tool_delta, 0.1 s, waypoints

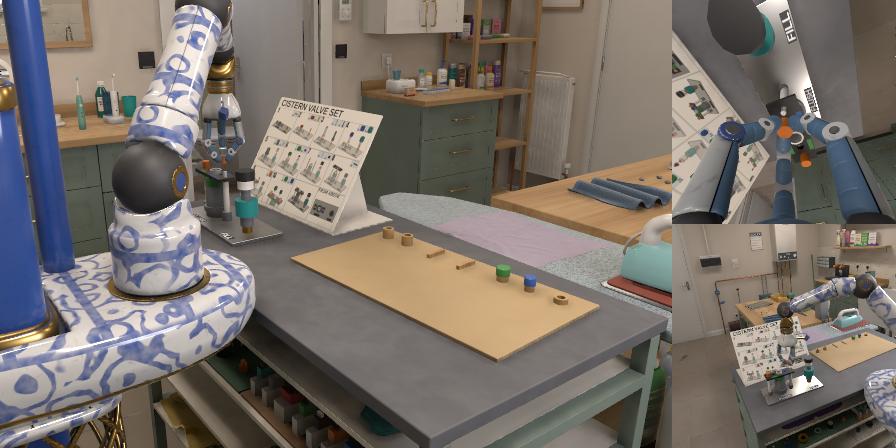R -264 332 1495, 0 100 1, -96 -1 30, 10, tips 0 -11 145, 11 7 145, -13 7 146. Base. Camera 503, 0 32 95, 100 0 0

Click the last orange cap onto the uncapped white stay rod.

R500499504500499500502t500520488i474486481m528485479 B500500500
